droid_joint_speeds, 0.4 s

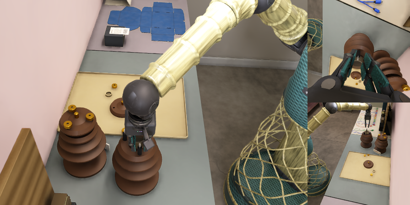R joints 127 -7 15 56 -18 -80 -43, 928 -61 1082, -10 -19 -98, 89 -46 0, 24. Torso joints 602. Base. Camera 1189 420 1765, -39 -62 -69, -87 49 5

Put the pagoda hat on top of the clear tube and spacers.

[0.25, 0.25, -0.04, 0.41, -0.07, 0.21, -0.20, 0.79, 0.000, 0.000, 0.000, 0.000]
